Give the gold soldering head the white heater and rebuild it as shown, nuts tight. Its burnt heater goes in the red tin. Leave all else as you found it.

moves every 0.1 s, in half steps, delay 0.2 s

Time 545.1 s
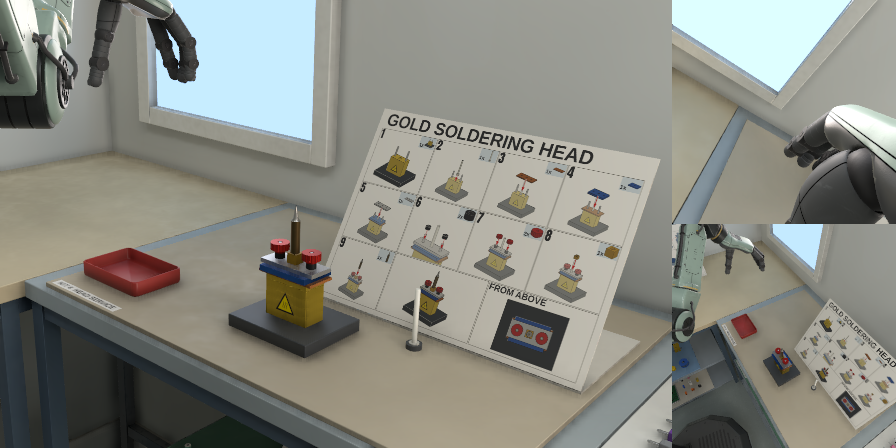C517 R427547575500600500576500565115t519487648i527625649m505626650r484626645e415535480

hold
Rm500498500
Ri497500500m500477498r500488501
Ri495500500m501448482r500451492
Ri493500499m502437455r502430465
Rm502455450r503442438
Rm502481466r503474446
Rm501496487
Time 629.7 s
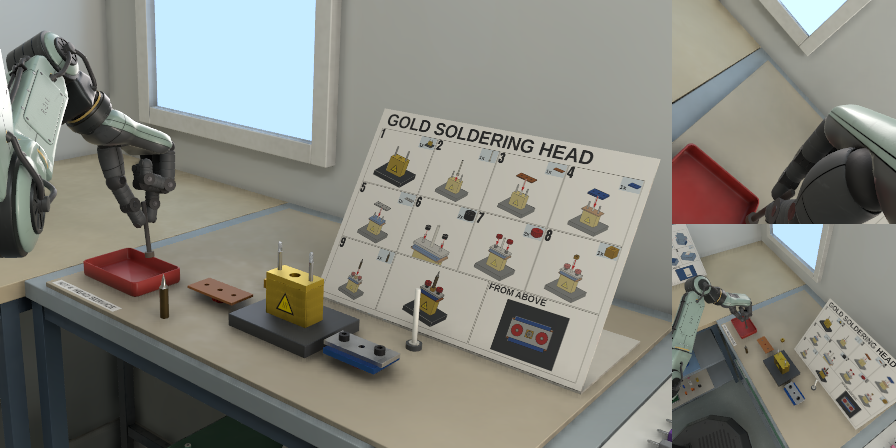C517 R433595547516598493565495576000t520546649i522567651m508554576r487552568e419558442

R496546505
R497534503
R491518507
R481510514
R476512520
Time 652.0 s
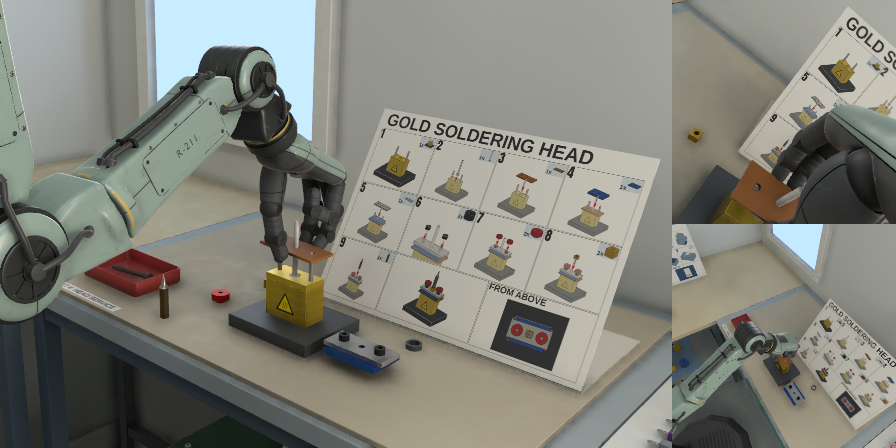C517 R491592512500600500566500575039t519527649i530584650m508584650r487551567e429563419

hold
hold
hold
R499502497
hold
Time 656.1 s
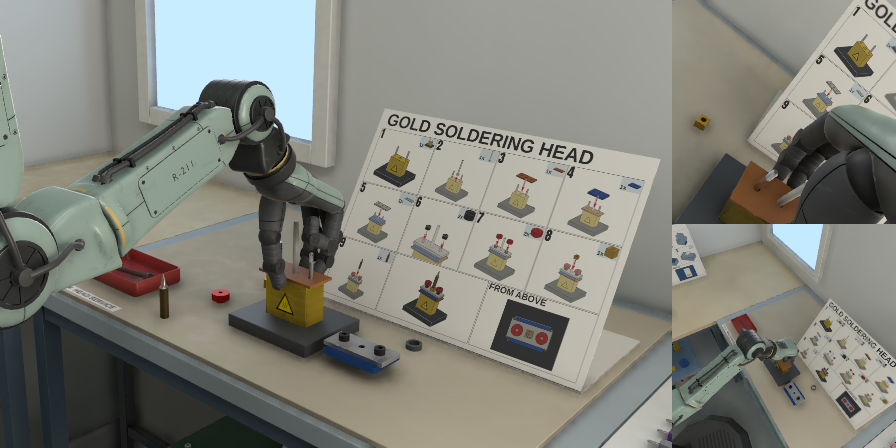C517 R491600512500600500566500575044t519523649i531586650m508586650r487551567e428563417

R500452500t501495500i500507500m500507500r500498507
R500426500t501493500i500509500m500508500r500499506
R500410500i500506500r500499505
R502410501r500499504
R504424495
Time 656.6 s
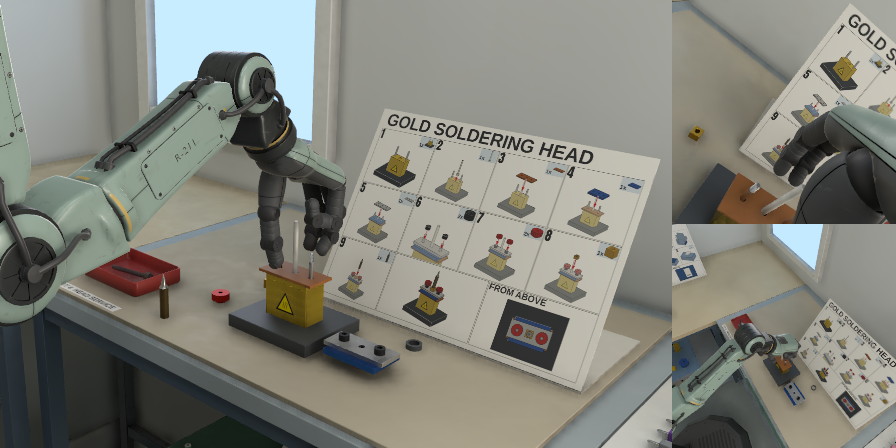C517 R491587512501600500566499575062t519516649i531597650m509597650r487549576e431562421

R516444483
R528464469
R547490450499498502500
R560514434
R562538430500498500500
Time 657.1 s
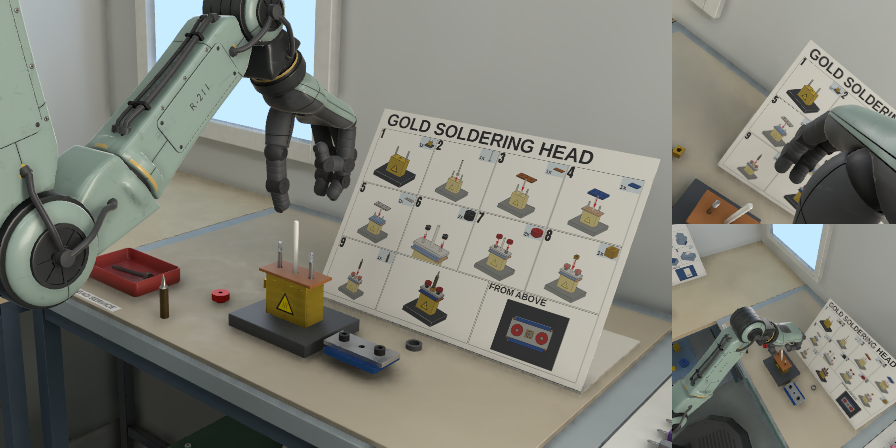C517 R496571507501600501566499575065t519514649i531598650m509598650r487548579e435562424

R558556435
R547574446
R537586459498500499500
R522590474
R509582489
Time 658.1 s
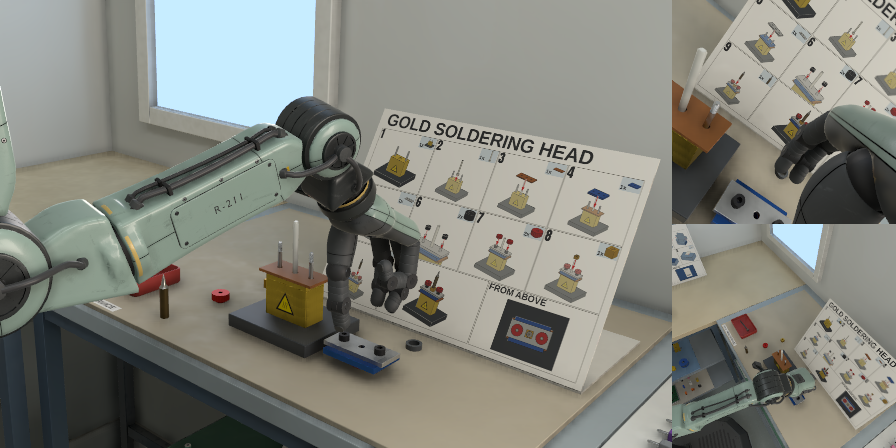C517 R513602487500600500565500576065t519514649i531598650m509598650r487548579e428563413

hold
hold
R499514502
R499530502
R500544500
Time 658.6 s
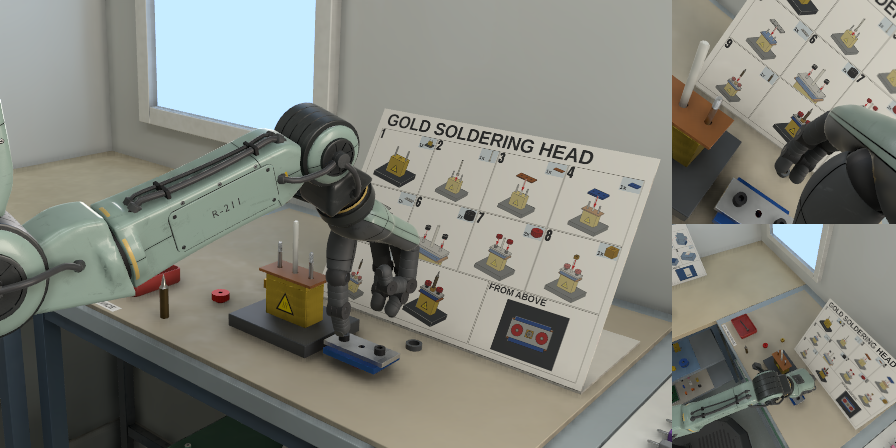C517 R513604487500600500565500576065t519514649i531598650m509598650r487548579e428563413

R500548500t500503500i500498500m500498500
R498540499t500506500i500495500m500495500
R498528499i500495500
R500514500t500505500i500495500m500495500
Rt500504500i500495500m500495500
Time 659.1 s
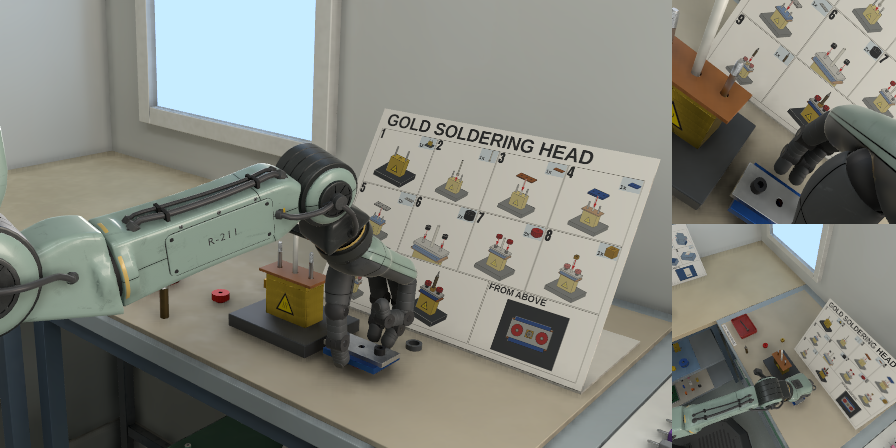C517 R513615487500600500565500576056t520519649i531594650m508594650r487548579e426563412

Rt500504500i500495500m500495500
Rt500500499i500499500m500499500
Rt500508499i500497499m500497499r500500499
Rt501517498i499493499m499493498r500500497
R500498500t501522496i499490498m499490497r500500496
R500482500r500500496
R499464502t501522496i499487498m500488497r500500497
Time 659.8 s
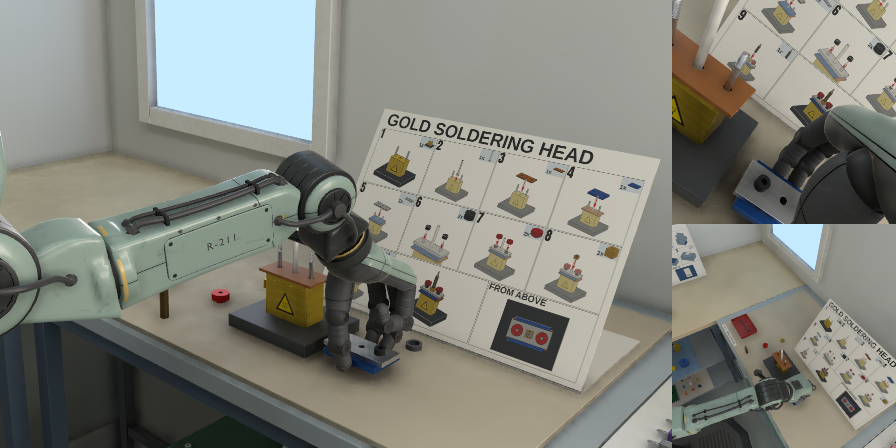C517 R513615487500600500565500576049t520522649i531590650m508590650r487548577e426563412

R498446506r500500497
R492430508r500501497
R488422512i499488498r500501497
R484422517t502523495i499489498r500501497
R479426524
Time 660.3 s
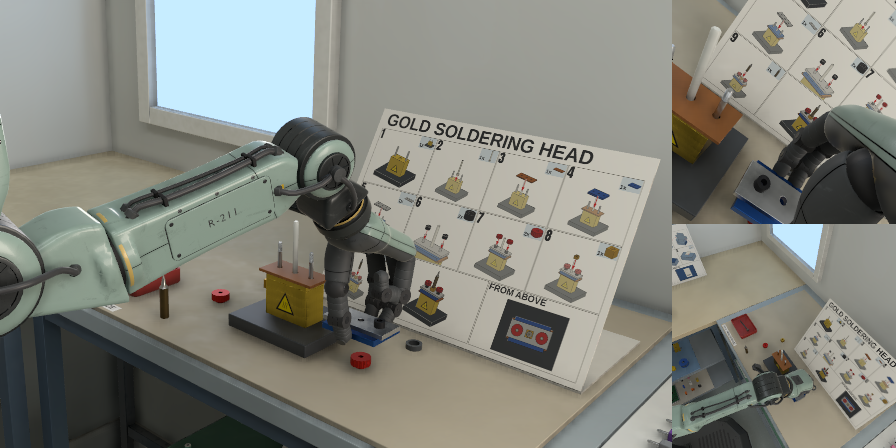C517 R512602489500600500565500576048t519522649i531589650m508589650r487549572e428563413

R474430530r500501498
R469434539
R463440543
R458450548r500502499
R455456550
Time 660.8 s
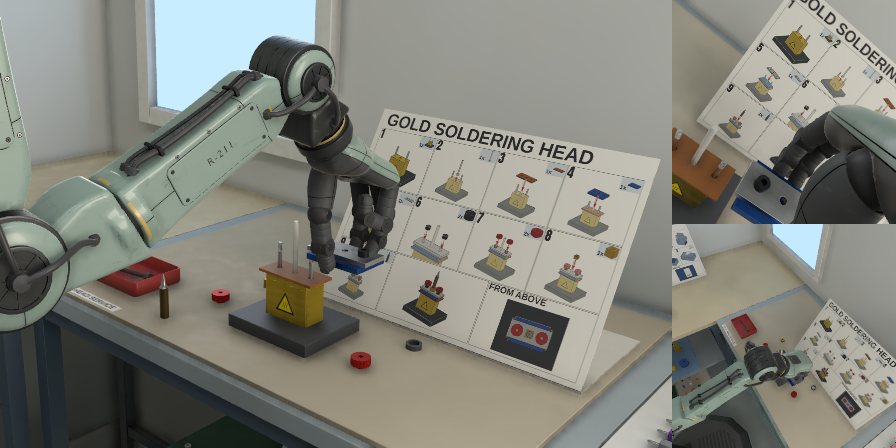C517 R505583497501600500565500576048t519522649i531589650m508589650r487550569e432563419

R455468550
R459482546
R468498534500500500500
R479510524
R489518511
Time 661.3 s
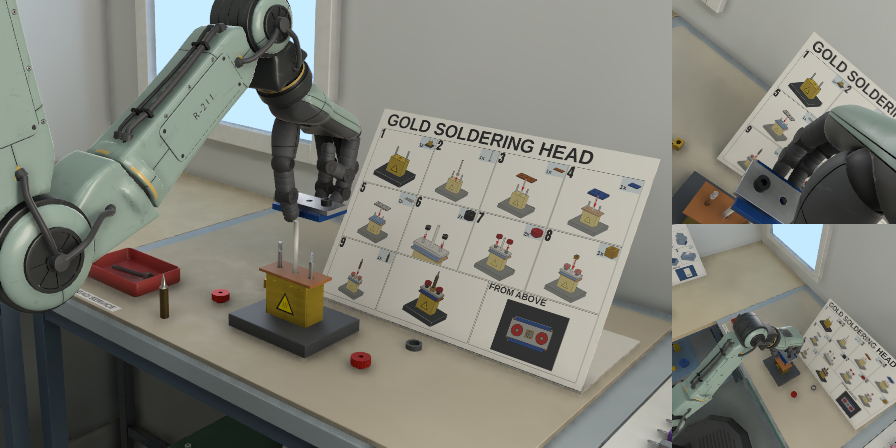C517 R493575510501600500565500576048t519522649i531589650m508589650r487552568e433562425

R497518501
R500512500
hold
hold
hold
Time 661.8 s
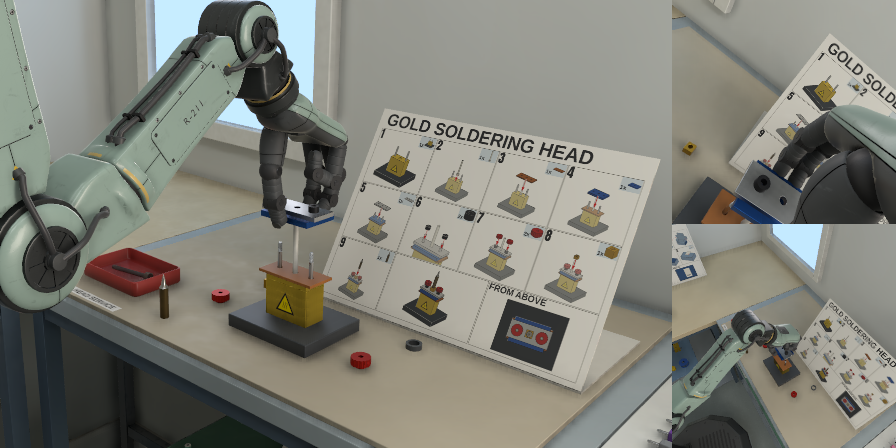C517 R491579512501600500565500576048t519522649i531589650m508589650r487552568e432562424

R501500498
R501504498500502500500
R501506498
R498506499
hold
R500500500
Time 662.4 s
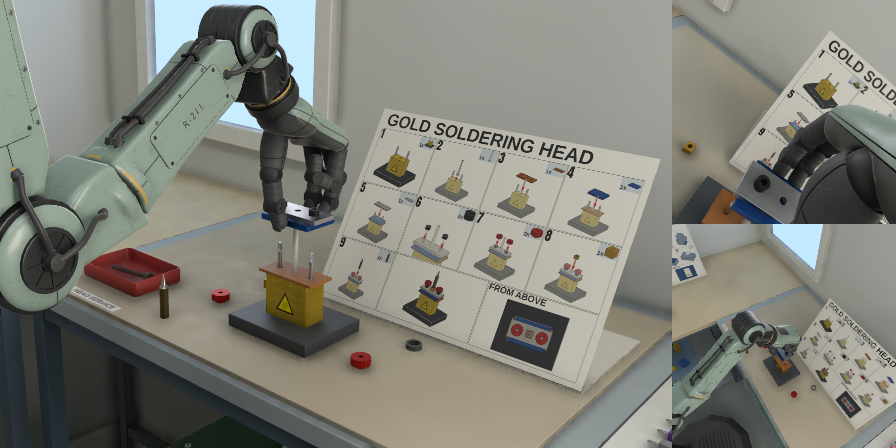C517 R491580512500600500565500576048t519522649i531589650m508589650r487552568e432562423

hold
hold
R500506500
R500516500
R498524499
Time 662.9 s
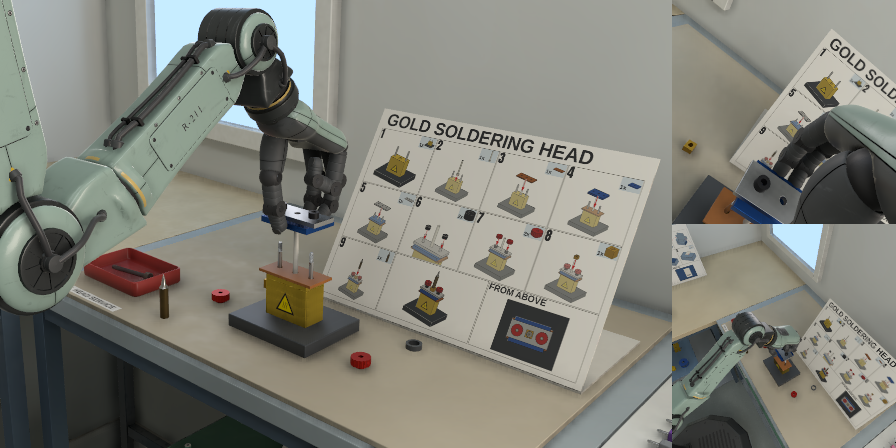C517 R491581512501600500565500576048t519522649i531589650m508589650r487552568e432562423

R500528500
R500524500
R501518498
R501512498
R498508499
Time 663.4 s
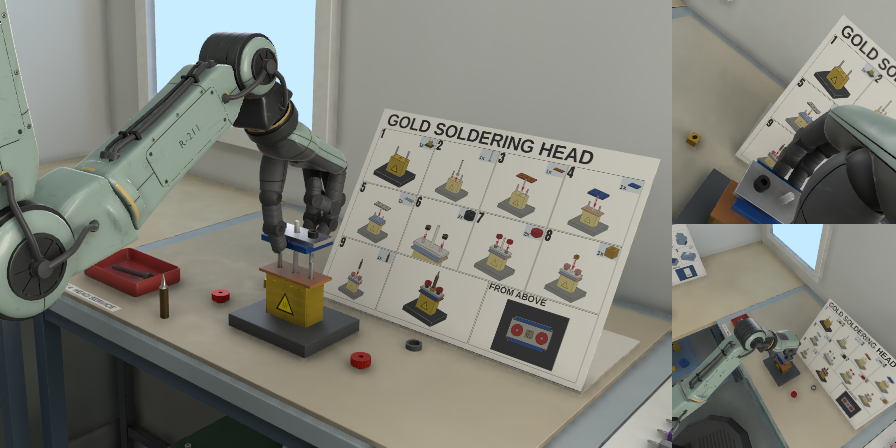C517 R491588512500600500565500576048t519522649i531589650m508589650r487552568e430563420

R498504499
R500502500
hold
hold
Rt503523495
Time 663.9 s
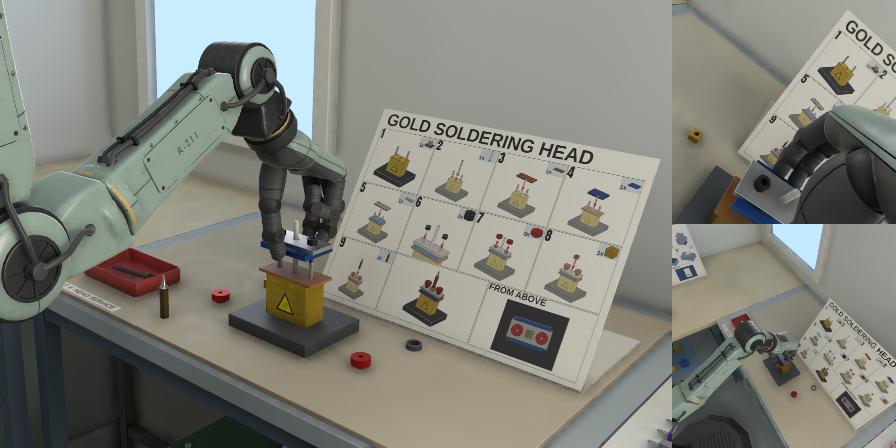C517 R491590512500600500565500576048t519522649i531589650m508589650r487552568e430563420

hold
hold
R500506500
R500512500
R500514500
R500510500
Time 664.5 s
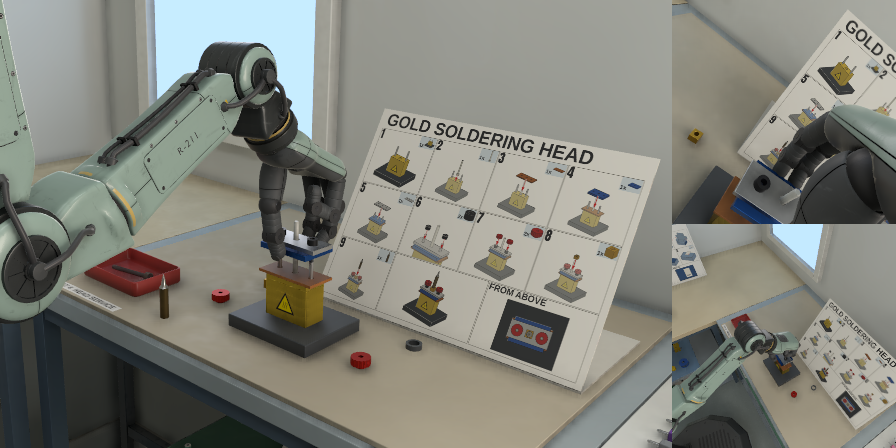C517 R491591512500600500565500576048t520522649i531589650m508589650r487552568e429563419

R500506500
hold
hold
R500500500
R499500497
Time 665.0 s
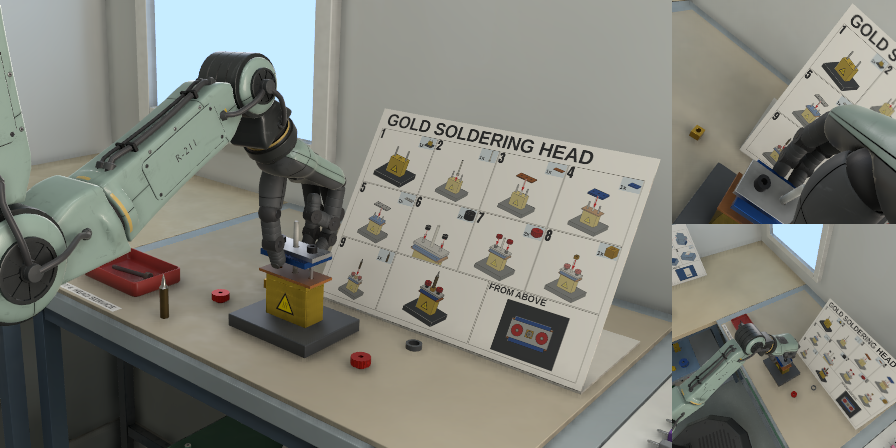C517 R491592512501600500565500576048t520522649i531589650m508589650r487552568e429563419

R500500500
hold
R501500503
R503500503
R502500501
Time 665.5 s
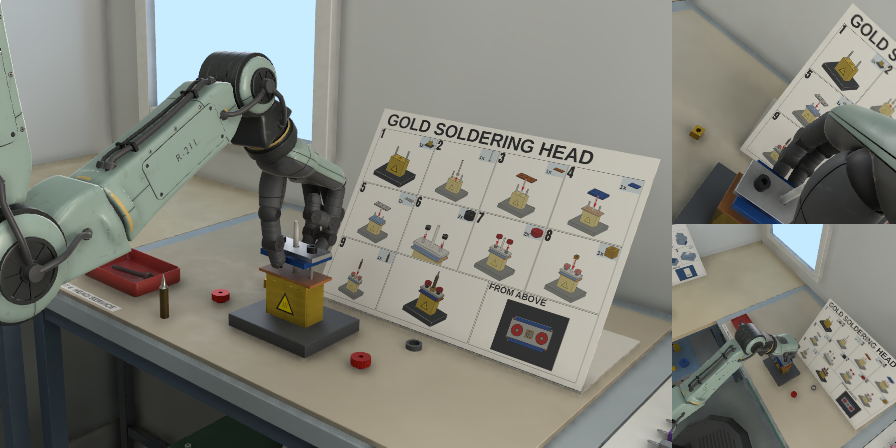C517 R491592512500600500565500576048t520522649i531589650m508589650r487552568e429563419

R500500500
hold
R497500501
R499500502
R503500499
hold
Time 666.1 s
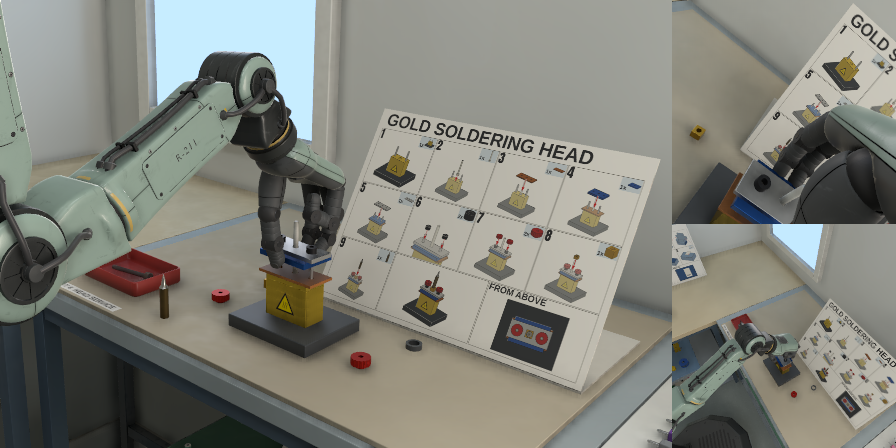C517 R491593512500600500565500576048t520521649i531589650m508589650r487552568e429563419

Rt501523495
hold
hold
R500498500
R500500500
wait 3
